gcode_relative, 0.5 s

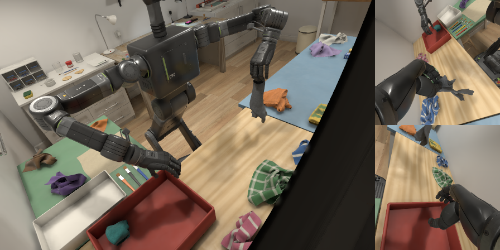R 355 -360 992, 3 4 -100, 53 85 5, 59, tips 15 10 124, 21 84 125, 4 84 125, -13 85 122, -27 87 110. L 386 176 1133, 0 6 -100, -5 100 6, 0, tips 17 -42 121, 20 -58 124, 4 -56 124, -13 -54 122, -28 -56 109. Base. Camera 843 -561 1619, -63 44 -64, 68 72 -17

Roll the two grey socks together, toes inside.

T2 G91 G1 X0.1 Y5.1 Z0.0 A-0.1 B0.0 C-2.3 S0.0
